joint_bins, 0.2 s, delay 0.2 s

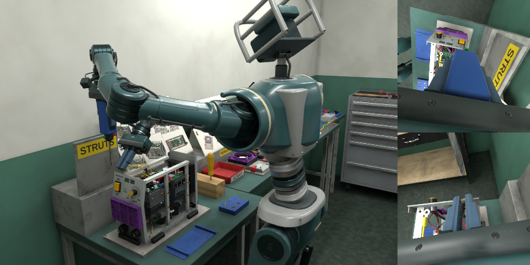R joints 76 -19 -78 47 -80 52 -42, 457 312 1068, -9 76 -65, 99 11 0, 8. L joints 115 59 -92 88 -77 110 -57, 461 352 1235, 0 0 -100, 100 1 0, 42. Torso joints 487. Base. Camera -421 1026 1480, 59 -77 -26, -80 -60 -2

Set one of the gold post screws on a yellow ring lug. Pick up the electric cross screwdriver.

128 126 129 124 129 129 125 0 128 128 128 128 128 128 128 74 128 128 128 128
